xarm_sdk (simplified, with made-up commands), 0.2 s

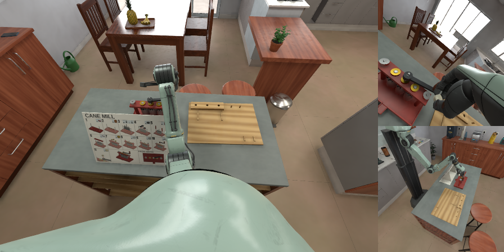R 668 231 250, 0 0 -100, 98 18 0, 12, tips 21 38 148, 34 69 150, 9 70 150, -14 51 67. Base. Head 11 56. Camera 100 14 848, 55 11 -83, 19 -98 0
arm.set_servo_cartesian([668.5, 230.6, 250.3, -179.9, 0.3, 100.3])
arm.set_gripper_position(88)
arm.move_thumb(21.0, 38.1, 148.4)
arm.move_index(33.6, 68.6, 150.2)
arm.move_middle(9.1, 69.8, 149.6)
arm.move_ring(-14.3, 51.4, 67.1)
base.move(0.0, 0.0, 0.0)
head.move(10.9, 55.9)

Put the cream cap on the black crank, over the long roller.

arm.set_servo_cartesian([674.1, 281.7, 263.2, -180.4, 0.3, 98.8])
arm.set_gripper_position(0)
arm.move_thumb(25.4, 76.1, 131.5)
arm.move_index(26.7, 46.7, 140.3)
arm.move_middle(7.0, 51.5, 140.3)
arm.move_ring(-14.3, 51.4, 67.0)
base.move(-0.1, 0.0, 0.0)
